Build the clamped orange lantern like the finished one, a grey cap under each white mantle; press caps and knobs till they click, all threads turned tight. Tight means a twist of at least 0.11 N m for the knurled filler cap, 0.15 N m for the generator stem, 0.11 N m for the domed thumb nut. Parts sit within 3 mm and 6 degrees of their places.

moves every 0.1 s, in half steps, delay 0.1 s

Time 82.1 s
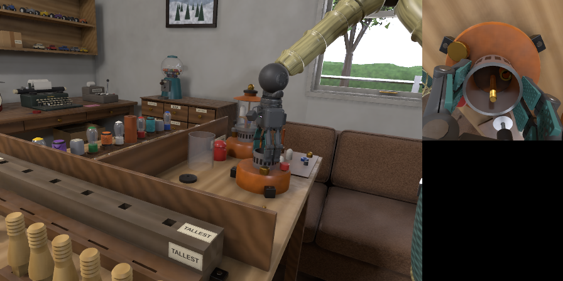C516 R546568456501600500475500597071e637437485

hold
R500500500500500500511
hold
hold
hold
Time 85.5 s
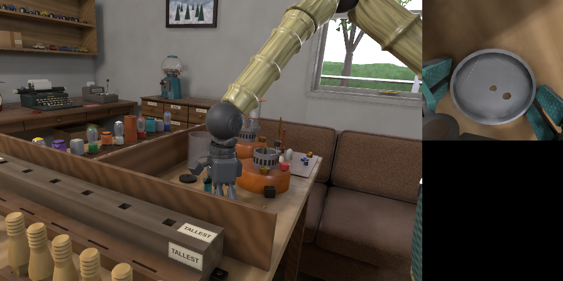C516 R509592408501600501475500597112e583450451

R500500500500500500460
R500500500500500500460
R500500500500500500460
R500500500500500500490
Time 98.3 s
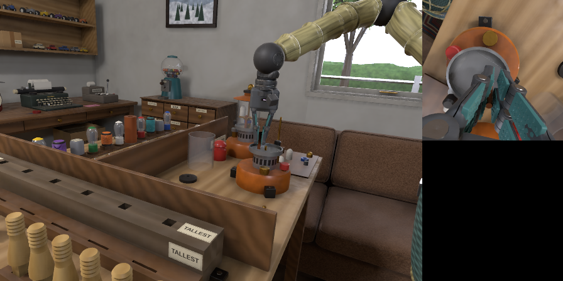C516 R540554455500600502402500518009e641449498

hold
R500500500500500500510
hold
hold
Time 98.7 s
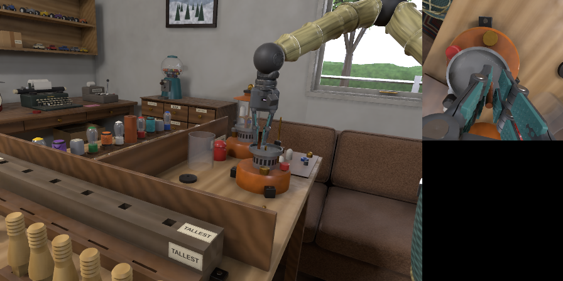C516 R540555455500600502402500518019e641450498

hold
hold
R500500498
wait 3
R500474500
R500446502
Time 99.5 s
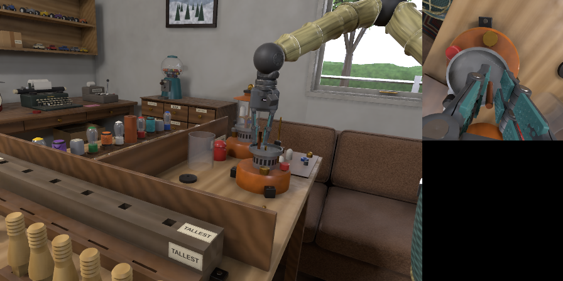C516 R540555455500600502402500518019e641450498

R508430515e537486500
R518432533e549494509
R534440564e570504518
R548452589e585514527
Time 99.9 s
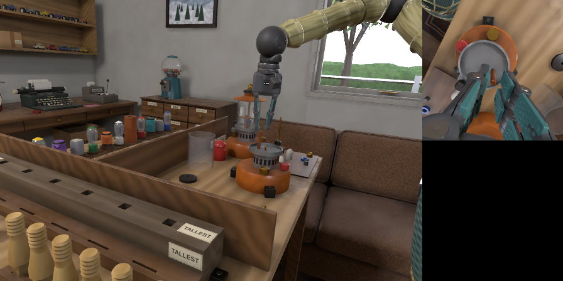C516 R542542458500600502402499518019e649447498

R556468606
R557478612498500500504
R557488612e585534529
R559492613e579540529
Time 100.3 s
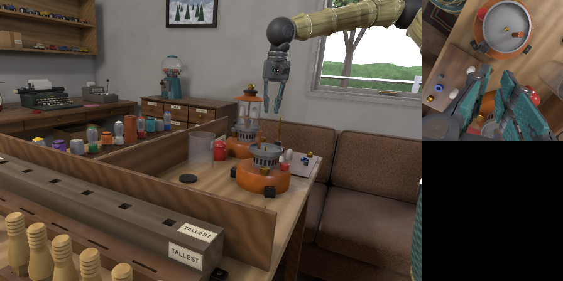C516 R553534480499600501402499518021e668451505

R560500615e573540524
R557510610e565540522
R546526592e550538519
R534540568e533534517
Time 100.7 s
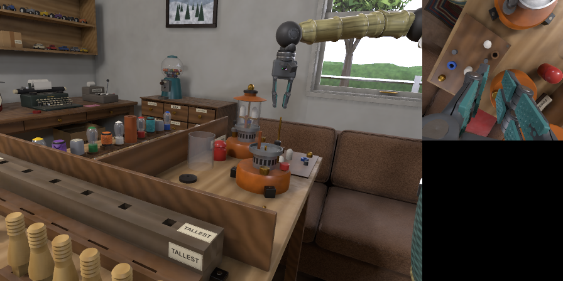C516 R566533504499600500402499518023e685460510

R520540541
R508532517
R500518502
hold
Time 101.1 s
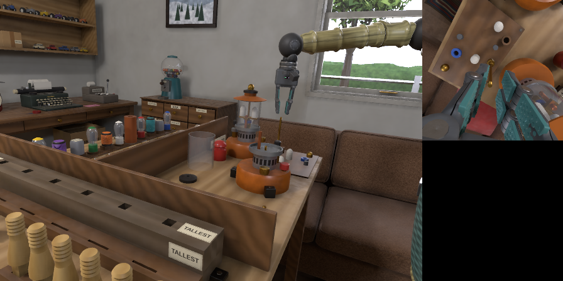C516 R571541514499600501402499518023e690466513

hold
hold
R500518498500500498500
R500538498
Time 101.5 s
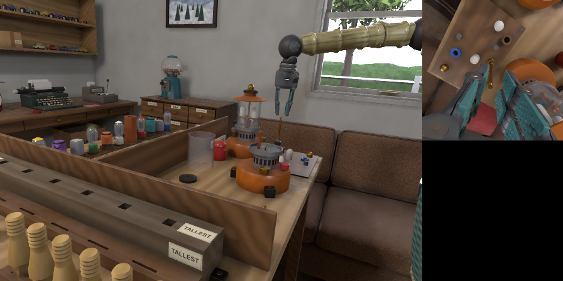C516 R571542514499600501402499518023e690466513

R500550498
R500550498e494520512
R500540498
R500526500
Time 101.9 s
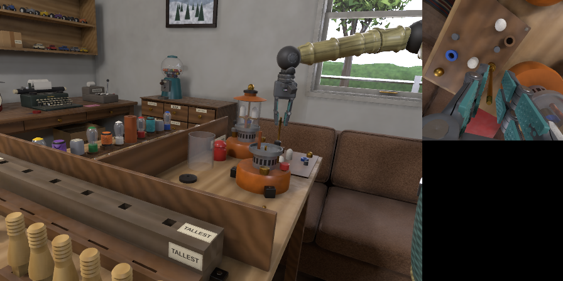C516 R571553514500600501402500518023e688468515

R500512500
hold
hold
R500498498500500500477
hold
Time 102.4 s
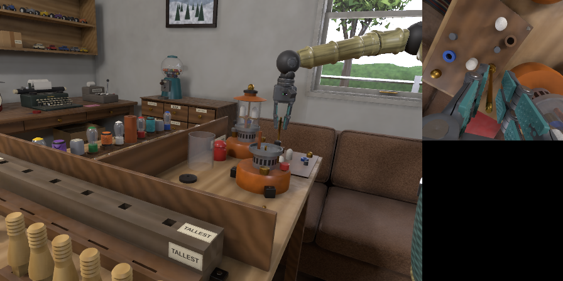C516 R571555514500600501402500518023e688470516

hold
hold
hold
hold
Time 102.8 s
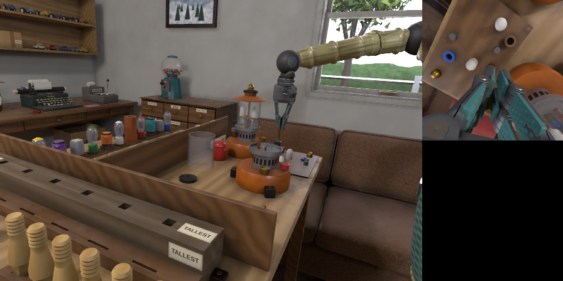C516 R571555514500600501402500518007e688470516

R500492500
R500482500
R500472498500498500500
R501462494500492500500
R511442477500474500500
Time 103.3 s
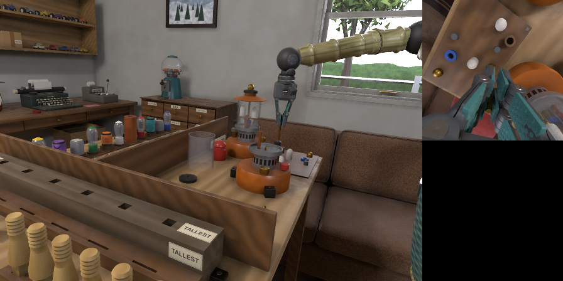C516 R571552514500600501402500518007e688469515

R522424456500456500500e533492490
R527418432500436500500e535494490
R524424416500422500500e526490490
R513432405500412500500e510488491
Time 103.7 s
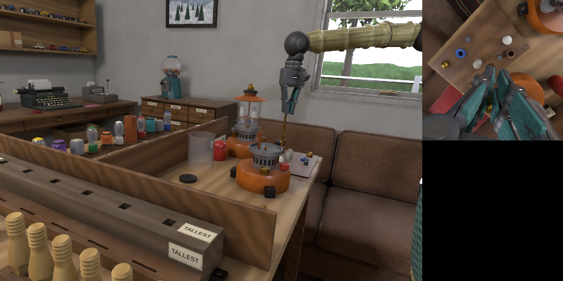C516 R575538506499600501401500487007e694466513

R501436401500408500500e492486494
R487444402500406498500e472482494
R473450404498406499500e454480494
R457458403498406499500e436478497
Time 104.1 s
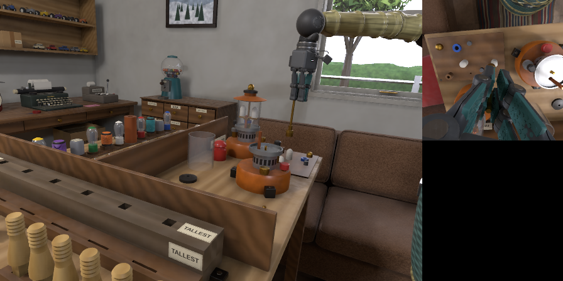C516 R576524485499600501431500428007e693463511

R441464407498406500500e417478495
R423478415500410500500e396484496
R410494424500418500500
R415516444498434500500
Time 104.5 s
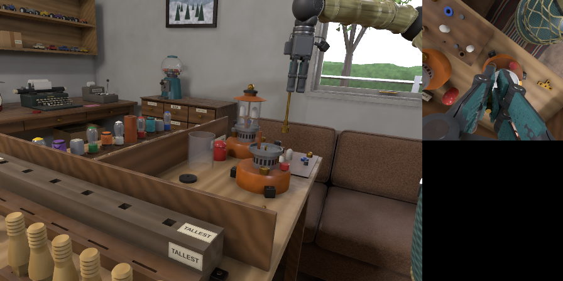C516 R564516466499600500492500400007e676458510

R432532465498450500500
R459536483498468500500
R482530494500482502500
R495516497500492502500
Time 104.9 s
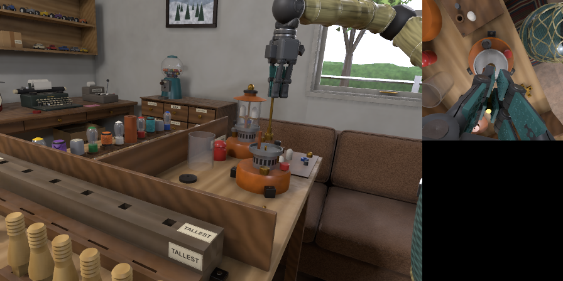C516 R550521458500600499530499405007e659459509

R500504498
hold
hold
R500506500
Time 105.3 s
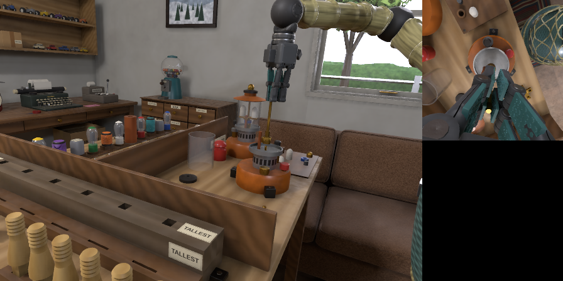C516 R549523458499600499534500406007e658460510

R500510500
R498514500
R498514499
R500514498e496510507
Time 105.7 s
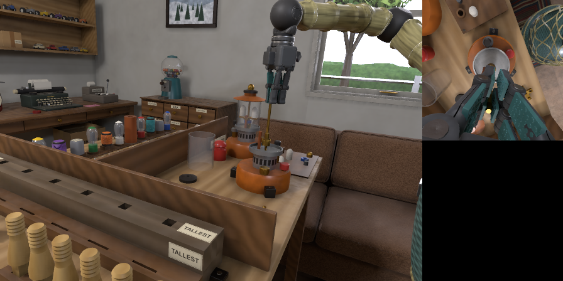C516 R549525458499600499534500406007e658461510

R501514498500508500500
R501510496500544500500
R500504490500582500500
R499504486501602498500e501454469
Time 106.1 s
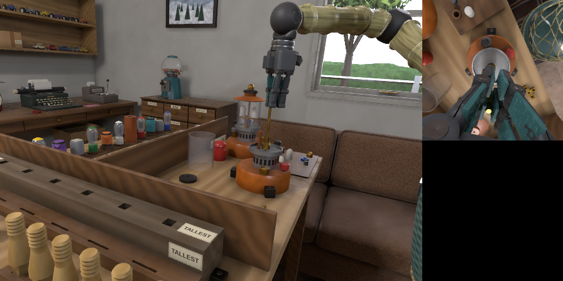C516 R550527457499600499521499402007e658461510

R497504486500606498500e496454466
R493504487500608500500e495450460
R491504488500610500500e491444455
R489504490500612500500e491444451
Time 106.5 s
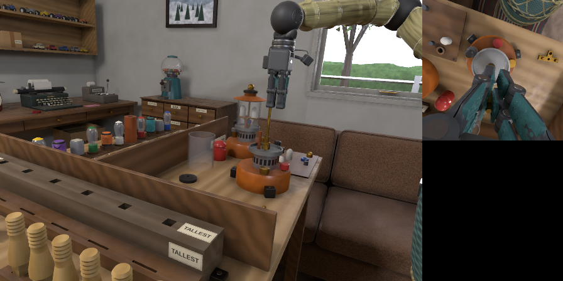C516 R549527454499600500447499415007e657450503

R486504491500614498500e487442445
R485504495500616498500e484442440
R485504497501616498500e483440434
R484504500502616500500e484440432
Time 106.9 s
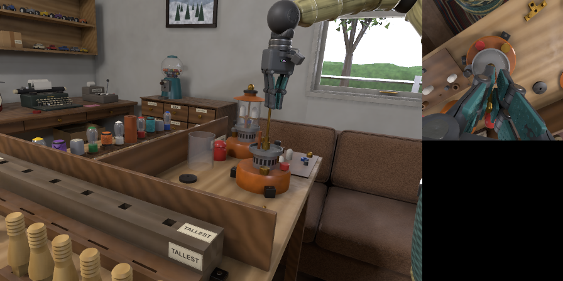C516 R546527452500600500401500484007e655438491

R484504504500616500500e483442428
R487504507500616500500e485446426
R488504509502616500500e483448420
R490504511502616500500e480450416
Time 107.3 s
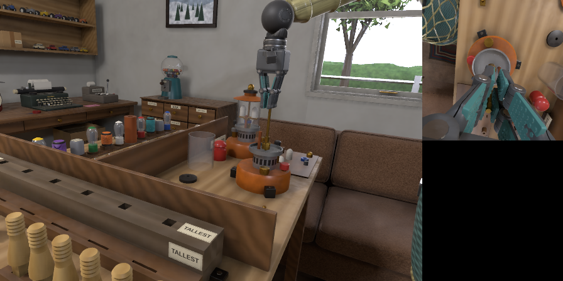C516 R543528453501600500424501565007e652426476

R493504512500616500500
R497504513500616500500
R499502515502616500500
R503502514502616500500e477460401
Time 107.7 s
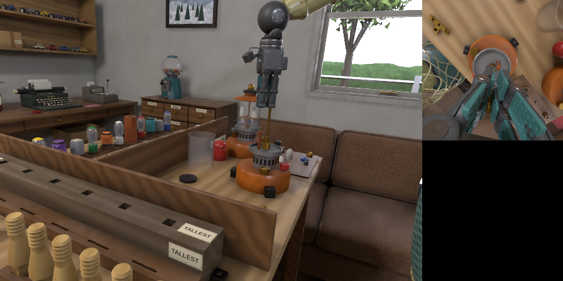C516 R542528456502600498500502600007e648416459

R507502511502616500500e475466401
R509502510502616500500e471470396
R510502508502614500500e468476390
R512502506502614500500e465482387
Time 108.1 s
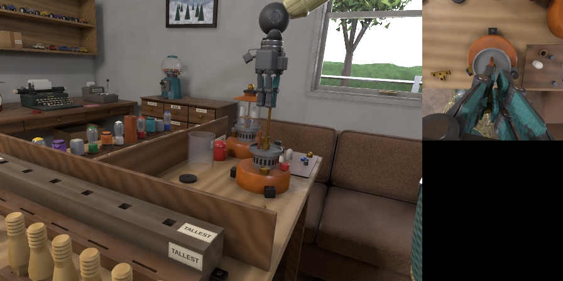C516 R543528459501600498576501565007e644408438

R513502501501616498500e462488382
R514500499501616498500e458496381
R513500495501616498500e453502380
R511500493502610500500e463506402
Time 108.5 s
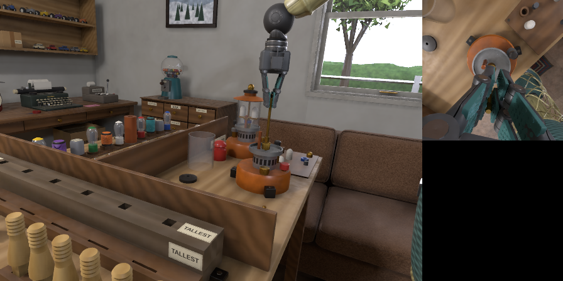C516 R547528460500600498599500485007e637405414

R508500492502598500500e493500461
R506500492500588500500e517494512
R506500490498586500500e528492532
R504500489498588500500e529494534
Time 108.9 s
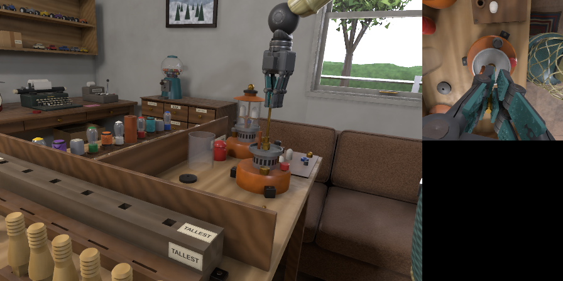C516 R549528459500600499561500421007e634405403

R501500487500588500500e523496529
R499500488500590500500e518496525
R499500488498590500500e515498519
R498500490498564500500e509498514
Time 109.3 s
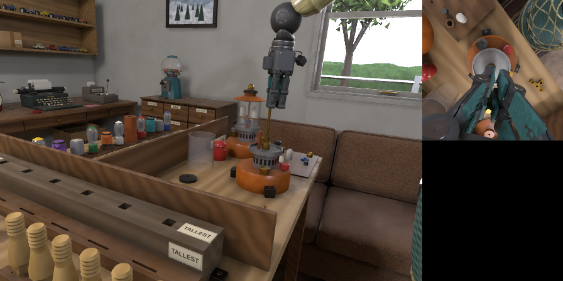C516 R550528456499600500500500400007e639404408

R499500496500528500500e504500509
hold
hold
hold
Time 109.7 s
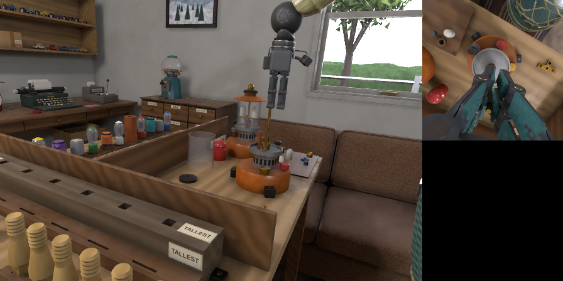C516 R550528455499600500471500404007e640404410

hold
R500500500500500500511
hold
hold
hold
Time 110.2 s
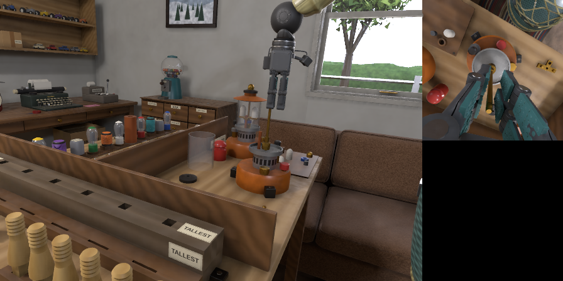C516 R550528455499600500471500404018e640404410

R500500500500486500500
R499500506500442500500
R499500515500400500500e541506614
R498500517498384500500e547514637
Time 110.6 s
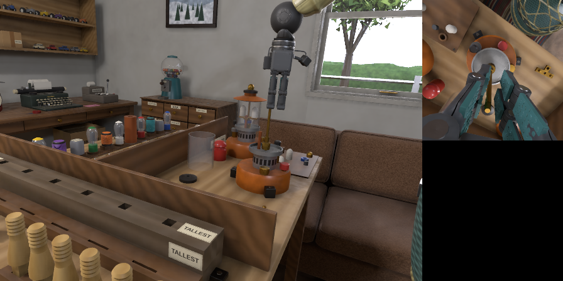C516 R550528455499600500489500401018e642404415

R495500515498384500500e542524634
R490500511500384500500e532532628
R488500509500384500500e524540622
R488500509500382500500e519546615
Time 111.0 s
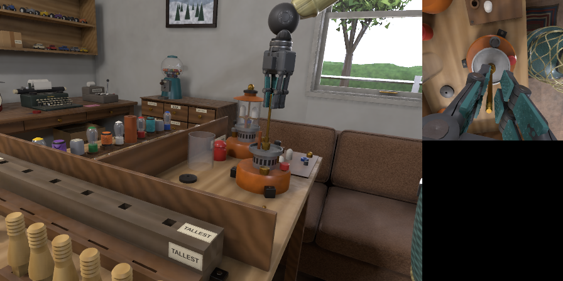C516 R548528459500600499569499427018e651408444

R487500505498384500500e513552608
R484500500498384500500e507554601
R483500496500384500500e501556592
R484502493500384500500e497556583
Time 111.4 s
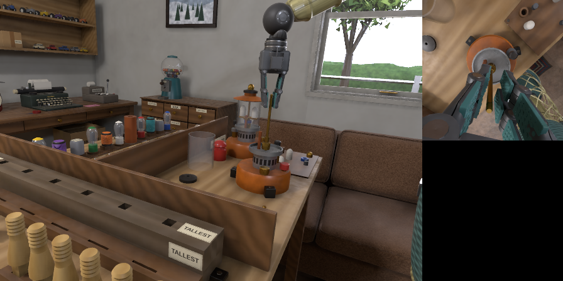C516 R546528460501600498600499507018e654419467

R488502491500382500500e495558575
R491500488500382500500e494556569
R493500487500384500500e494556563
R494500485498384500500e493554557
